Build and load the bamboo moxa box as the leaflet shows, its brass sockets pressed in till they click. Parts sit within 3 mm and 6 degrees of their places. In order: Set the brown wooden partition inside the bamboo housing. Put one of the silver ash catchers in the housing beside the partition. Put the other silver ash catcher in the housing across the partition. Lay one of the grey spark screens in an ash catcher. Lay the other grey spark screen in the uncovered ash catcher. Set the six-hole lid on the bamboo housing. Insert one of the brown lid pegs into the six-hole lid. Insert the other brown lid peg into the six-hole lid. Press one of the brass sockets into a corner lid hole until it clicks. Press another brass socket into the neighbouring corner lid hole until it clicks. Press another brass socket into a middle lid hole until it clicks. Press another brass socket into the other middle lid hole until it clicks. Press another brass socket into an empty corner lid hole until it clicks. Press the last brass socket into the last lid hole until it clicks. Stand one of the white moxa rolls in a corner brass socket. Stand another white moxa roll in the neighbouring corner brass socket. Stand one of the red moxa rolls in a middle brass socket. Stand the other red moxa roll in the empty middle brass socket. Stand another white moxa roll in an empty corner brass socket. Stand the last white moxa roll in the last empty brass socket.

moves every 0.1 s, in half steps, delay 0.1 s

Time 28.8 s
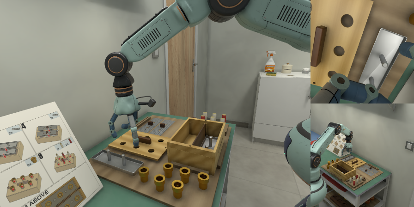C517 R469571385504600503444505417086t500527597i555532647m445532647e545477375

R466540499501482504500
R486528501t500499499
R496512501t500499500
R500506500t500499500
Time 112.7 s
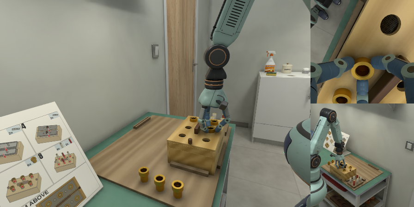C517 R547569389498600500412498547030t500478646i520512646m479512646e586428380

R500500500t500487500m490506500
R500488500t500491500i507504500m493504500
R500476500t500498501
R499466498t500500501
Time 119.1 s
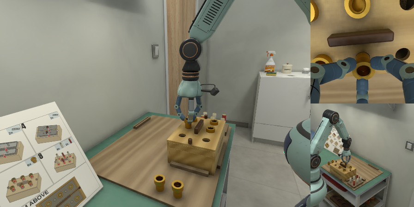C517 R528564399497600499411496455024t500482646i518511646m482511646e581432384

R500520500
R500518500
R500512500
hold
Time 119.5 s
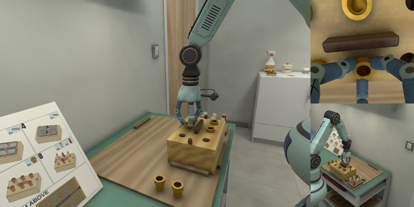C517 R528568399497600499411497455024t500482646i518511646m482511646e579434385

R500500500
hold
R500500500t500532478i461477464m539477464
R500506500t500535474i457475458m543475458
R500514500t500536474i457475457m543475457
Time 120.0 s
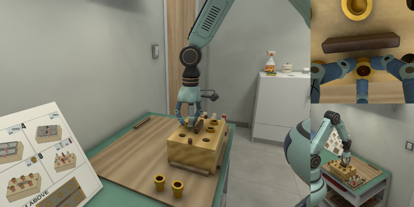C517 R528568399497600499411496455023t500482646i518511646m482511646e578435385

R500520500
R500526500m543474457
R500532500t500536473m543475458
R499536498
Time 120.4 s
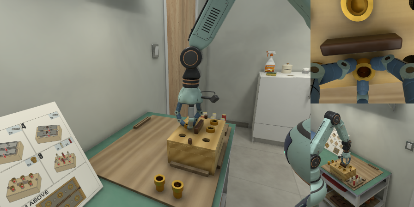C517 R529569399496600499411496455023t500483644i518511645m482511645e577435386

R499538498
hold
hold
R497524500t500532479i460476465m540476465
R497512500t500529482i463477470m537477470
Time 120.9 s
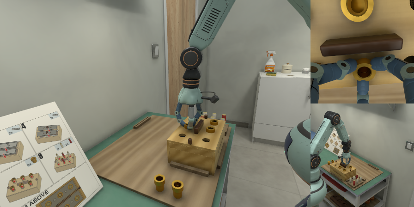C517 R529569399496600499411496455023t500483644i518511645m482511645e577435386

R500498500t500528483i464479472m535479472
R500488500t500527484i466480474m534480474
R500488500t500524487i470482479m530482479
Rm530483479
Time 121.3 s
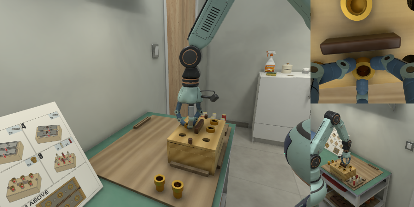C517 R528567399497600499411497455024t500482645i518510645m482510645e579434385

Ri470483479
hold
R500500500t500520490i476487486m523487486
R500504500t500507497i491495496m509495496
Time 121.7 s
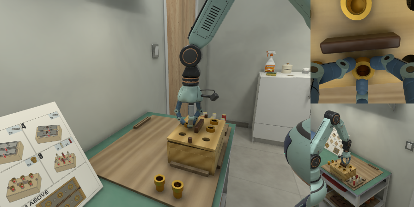C517 R528567399497600499411496455024t500481646i518510646m482510645e579434385

R500508500t500499500i501500500m499500500
R500508500t500497500i502501500m498501500
Rt500495500i504502500m496502500
Rt500486500i511506500m489506500
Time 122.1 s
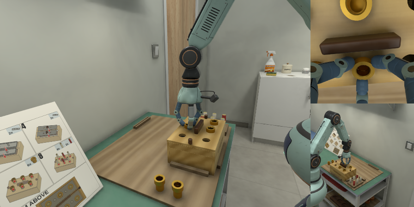C517 R528569399497600499411496455030t500478646i521512646m479512646e578435385

R500500500t500484500i511507500m489506500
R500488500t500485500i506504500m493504500
R500476500t500492500
R498460491t500501501m500500501
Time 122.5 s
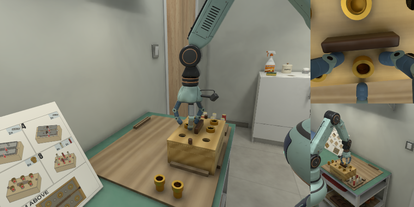C517 R528566399497600499411496455056t500461646i530517646m470517646e580433385

R494452476500504500500t500504501
R485462448499510498500
R477480422499516498500t500502500
R473498407499520498500t500501500
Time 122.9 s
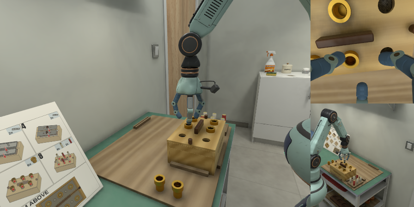C517 R525558388497600499408497462053t500465647i530517646m470517647e583430379

R471510401500522497500
R471516398500522497500
R471516401500520500500
R473522400498522501500
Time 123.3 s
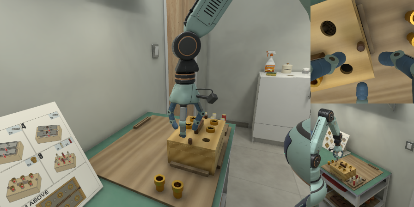C517 R518561366499600500403499477053t500465647i530517646m470517647e576433369

R472528402499522498500
R473540407499520498500
R475552416500518500500
R481562436498512501500
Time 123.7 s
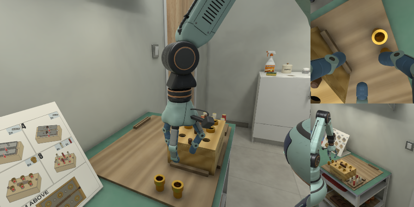C517 R512569346500600500400500493053t500465647i530517646m470517647e567441358

R490566457497508500500
R496552478
R497534492498502501500
R500516500
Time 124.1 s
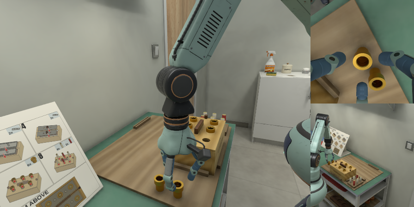C517 R510580340500600499400500497053t500465647i530517646m470517647e560448354

hold
hold
hold
R498514501t500506500i496498501m506497500
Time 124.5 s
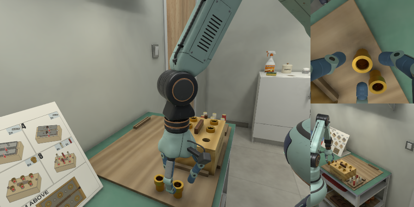C517 R511581340500600499400500497053t500465647i530517646m470517647e560449354

R498524501t500512500i490495501m511494500
R500518500t500512500i490494500m511494500
R500506500t500512500i489493500m510494500
Rt500505498i494496497m507496497
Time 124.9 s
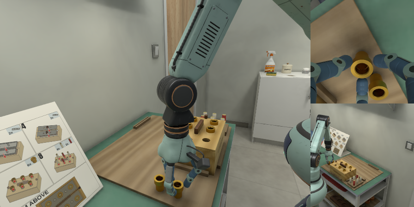C517 R510585340500600499400500497029t500478647i521512647m480511647e558451354

Rt500514493i482490490m518490489
Rt500524486i470483479m531482478
Rt500530482i464480472m535480472
hold
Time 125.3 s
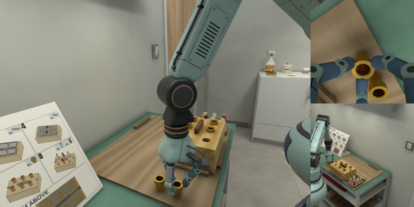C517 R510585340500600499400500497024t500481645i519511646m482509645e558451354

R500498500t500527483m535482473
R500488500
R501472502t500526484i464479472
R506448505
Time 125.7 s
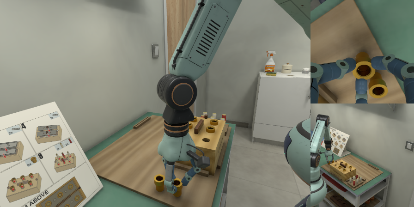C517 R510582340500600499400500497024t500482645i519512646m482509645e560449354

R511428514500496500500
R527422535502492499500
R543426552502488499500
R553440565500486500500m536483473
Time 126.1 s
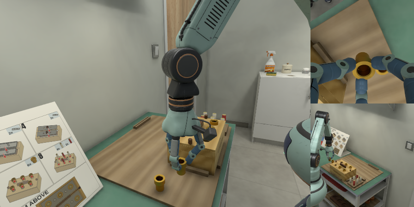C517 R516566347499600500400499491024t500482645i519512646m482509645e571437359

R559456573500484500500
R561468579502482499500
R563474580500482497500
R561484575500484497500
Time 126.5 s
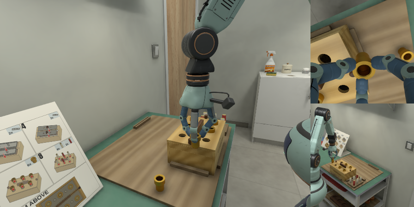C517 R530558363499600499402499478024t500482645i519511646m483509645e584427368

R552494563502486499500
R532508541502490499500
R516516521
R505514506t500525485i464479471m536484473
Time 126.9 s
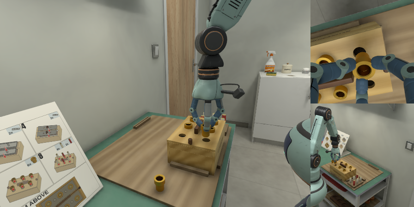C517 R538559373500600499404499471024t500482645i519511646m483509645e589425372

R501506502
hold
hold
R501506502495500504500
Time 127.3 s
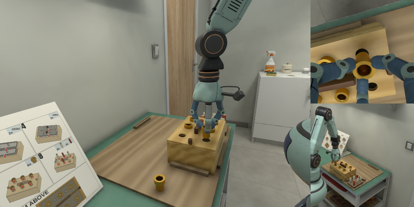C517 R538559373500600500404500471024t500482645i520511646m483510645e588426372

R504514505493500508500
R502516506
R501518502
R500520500
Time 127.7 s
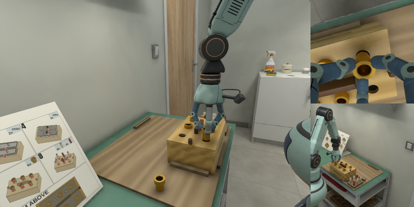C517 R539563374496600497404496472024t500482645i520511646m483510645e587427373

R500520500
R500520500
R500520500
R500512500
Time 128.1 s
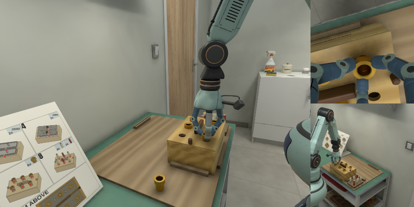C517 R539567374497600497404496472024t500482645i520511646m483510645e583429374

hold
hold
R500506500t500529481i458478463m540481466
R500514500t500533478i455476457m543479460
R500518500t500533477i455476456m544478459
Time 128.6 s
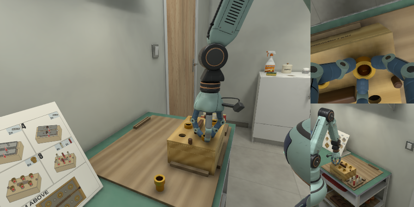C517 R539569374496600497404496472024t500482644i520511646m483510645e582430374

R500526500
R500532500t500534476i456475459m542475459
R499536498
hold
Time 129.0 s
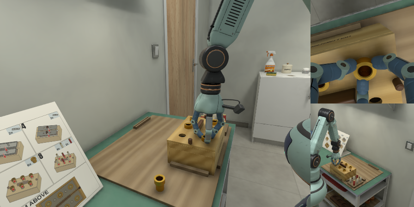C517 R539569374496600497404495472023t500483643i520511645m483510644e581430374

R497536500499500498500
hold
hold
R499524498t500531479i457476462m540476463
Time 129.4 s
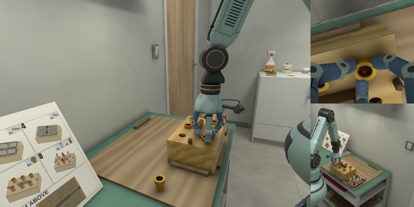C517 R539569374496600497404495471023t500483643i520511645m484510644e581430374

R499510498t500528483i460477468m537478469
R499498498t500526484i462479471m535479472
R500490500t500525485i464480473m534481474
R500488500t500525486i465481475m533482475
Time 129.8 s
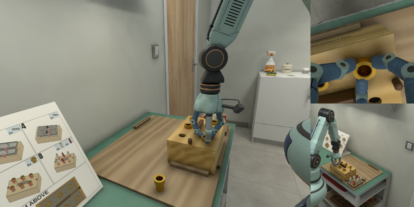C517 R539569374496600496404495471024t500482644i520511645m483509645e582429374

Rt500524486i466481476m532482476
Rt500524486i467482477m532483477
Rt500523487i468482478m531483478
R500500500t500518491i475486485m524487485
R500506500t500506497i491495496m509495496
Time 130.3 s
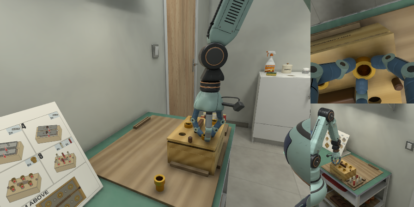C517 R539568374496600496404495471024t500481645i520510646m483509645e583429374

R500510500t500499500i501500500m499500500
Rt500497500i502501500m498501500
Rt500496500i503502500m496502500
Rt500488501i509506500m489507500
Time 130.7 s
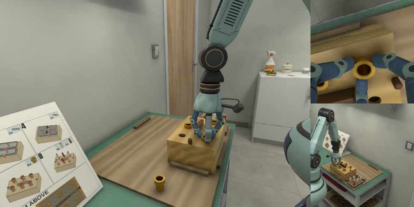C517 R539569374496600496404495472030t500478645i523512646m481510646e582430374

R500500500t500486501i509506500
R500490500t500486502i505504501m492505501
R500476500t500489501i501501500m497502501
R498460497t500498500
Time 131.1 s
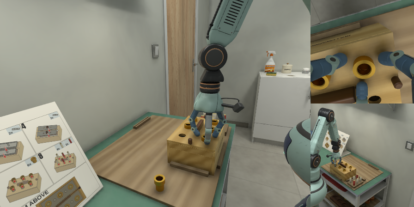C517 R539567374496600496404495472053t500464646i530517647m471516646e584428374

R491454492t500503500
R469468476
R444488460502500499500
R424504448503500498500
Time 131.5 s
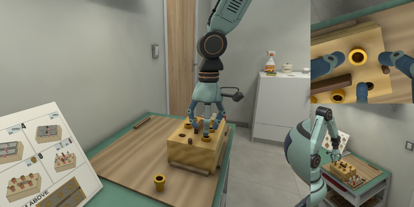C517 R534559370496600497404495472053t500465646i530517646m470517647e585427371

R416516441
R414524438500500497500
R415528439
R419538441502500499500
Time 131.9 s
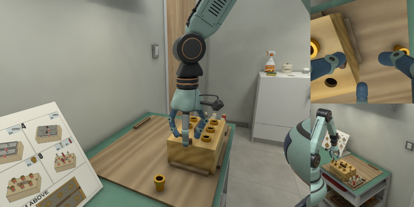C517 R515563358499600498404499471052t500466646i530517646m470517647e571437364

R424548445
R440560458
R459568474501500502500
R479556486
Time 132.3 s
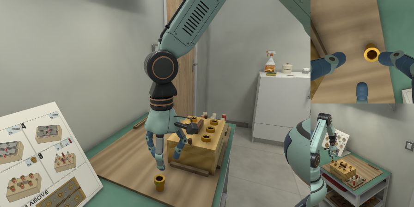C517 R500574347500600499404500472052t500466646i530517646m470517647e558451358

R494536495
R500516500
hold
R500500500
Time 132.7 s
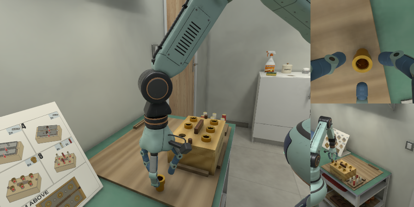C517 R498581346500600500404500472052t500466646i530517646m470517647e556454358

hold
R500502500t500506500i495498500m506497500
R500514500t500512500i490495500m511494500
R500524500t500512500i490495500m511494500
R500518500t500512500i490494500m510494500
